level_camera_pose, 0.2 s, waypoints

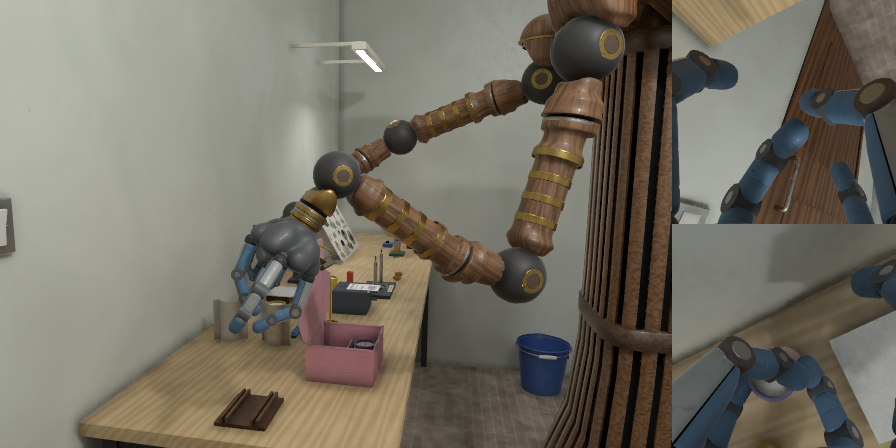R -269 436 1654, -52 83 20, 85 50 14, 0, tips 0 16 153, 85 0 179, 1 29 180, -61 2 179. L -154 276 858, -55 82 -16, 83 56 -1, 0, tips 0 33 179, 65 0 179, 0 13 156, -85 0 179. Base. Camera 514, 0 14 99, 100 0 0
R433609664448583520585550514000t500500500i500500500m500500500r500500500 L461569465445582484583556499000t500500500i500500500m500500500r500500500 B500500500

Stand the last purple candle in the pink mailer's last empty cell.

R433601663448583520585550514000m496496498r505502499 L461569464445582484583556499001
